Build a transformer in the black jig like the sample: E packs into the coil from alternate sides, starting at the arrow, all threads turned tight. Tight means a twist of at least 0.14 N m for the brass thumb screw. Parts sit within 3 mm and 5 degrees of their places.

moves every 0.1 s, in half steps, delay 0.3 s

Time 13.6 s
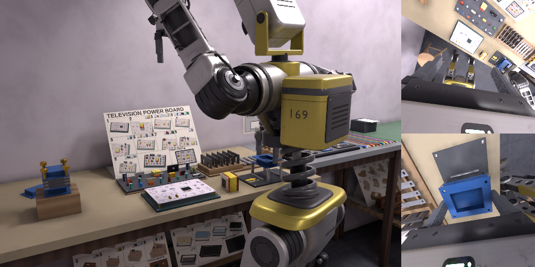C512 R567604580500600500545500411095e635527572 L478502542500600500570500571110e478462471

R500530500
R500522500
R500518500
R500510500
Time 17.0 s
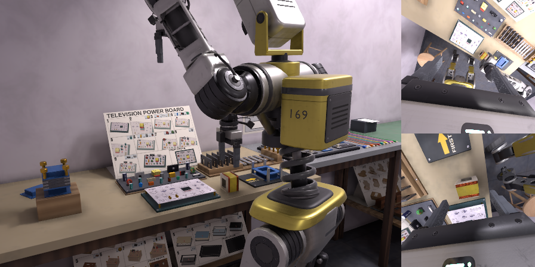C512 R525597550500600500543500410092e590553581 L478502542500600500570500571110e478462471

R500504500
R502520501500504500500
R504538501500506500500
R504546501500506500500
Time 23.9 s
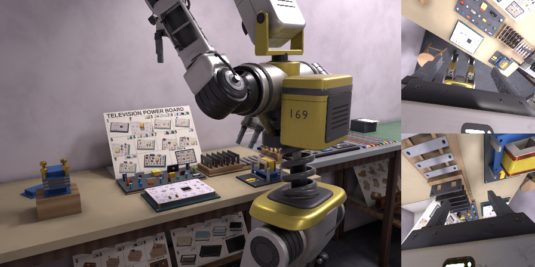C512 R544594608454586476545500411084e627532576 L478502542500600500570500571110e478462471

R492526507
R499512502
hold
hold
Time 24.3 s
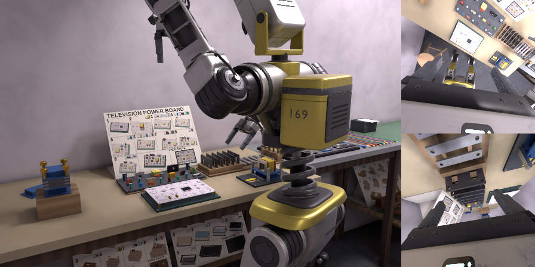C512 R536598618440574469545500411110e614542580 L478502542500600500570500571110e478462471

R501518498
R501534498
R500542500
R499538502
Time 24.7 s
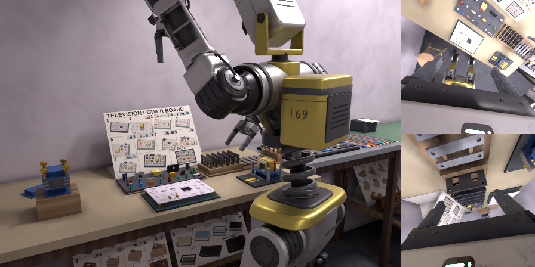C512 R536599618440574470545500411110e614543580 L478502542500600500570500571110e478462471

R500524500
hold
R500500500
R500500500500500500476
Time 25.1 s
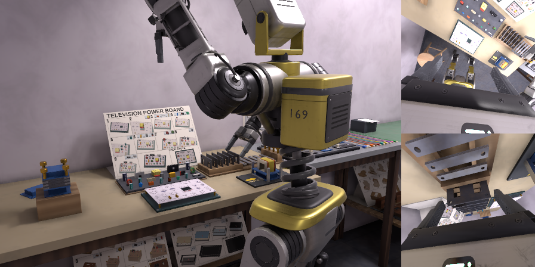C512 R536607618440574470545500411110e611546580 L478502542500600500570500571110e478462471

hold
hold
hold
hold
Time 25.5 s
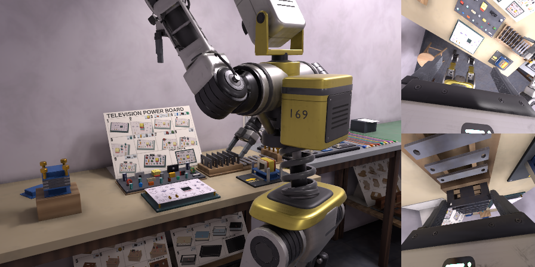C512 R536607618440574470545500411096e611546580 L478502542500600500570500571110e478462471

hold
R500472500
R501440498
R501408493503500493500
R502402478508500483500
R504436454516500464500
R508484432524500448500
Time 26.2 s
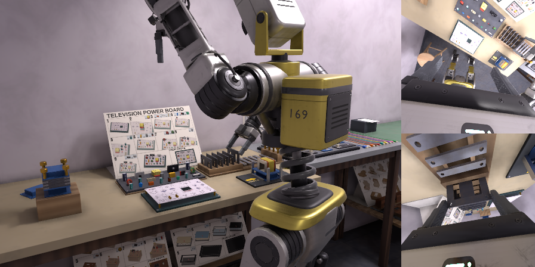C512 R536602618441575470545500411096e613544580 L478502542500600500570500571110e478462471

R507512424528500440500
R507516424529500439500
R507516424527500437500
R509512425530500437500
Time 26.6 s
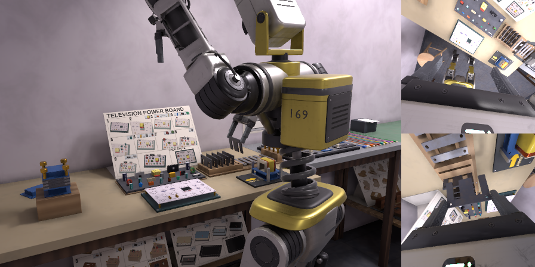C512 R538589609461590480545500411096e619534580 L478502542500600500570500571110e478462471

R510510424530500437500
R509508425529500439500e395522518
R508508432525500443500e391508515
R507506437523500449500e388482512
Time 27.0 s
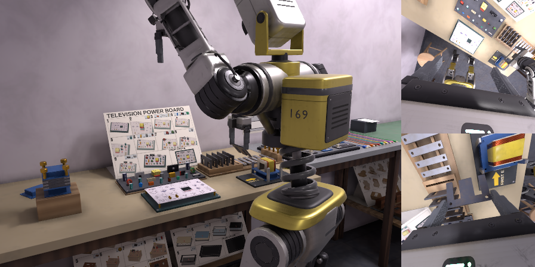C512 R540592593505600502545500411096e609537584 L478502542500600500570500571110e478462471

R508510439522500451500e381464507
R508524442522502451500e373466495
R511542455520502459500e387482484
R510558475512500476500e424494483
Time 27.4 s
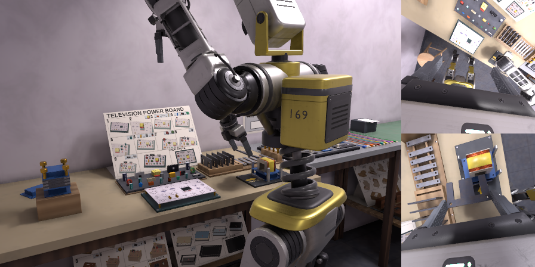C512 R542594578544587522546500411096e587538586 L478502542500600500570500571110e478462471

R510564490503500490500e454500486
R508560499e472502490
R506544502e481504492
R502522501
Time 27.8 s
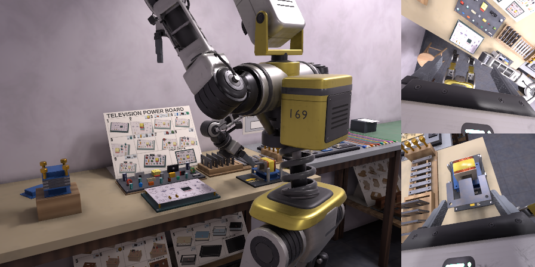C512 R545604569566567534545500411096e563534583 L478502542500600500570500571110e478462471

hold
hold
hold
R503500500
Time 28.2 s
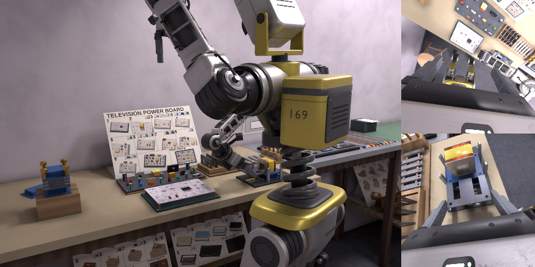C512 R546612570567567533545500411096e560534582 L478502542500600500570500571110e478462471

R506500502502500501500
R509500505
R511500506
R512500504
R510500503
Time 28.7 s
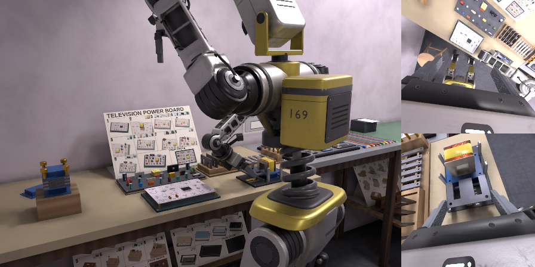C512 R546612570566567534545500411096e561534582 L478502542500600500570500571110e478462471

R509500505
R511500506
R511500506
R509498505
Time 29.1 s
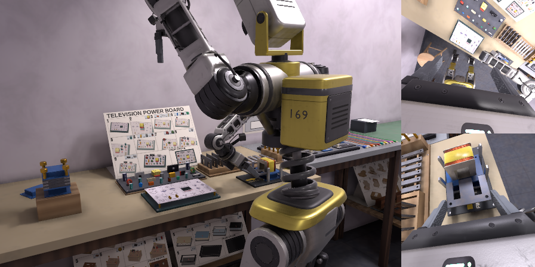C512 R548612571566567534545501411096e563534583 L478502542500600500570500571110e478462471

R510498503
R512500504
R512500504500500500500
R511498506
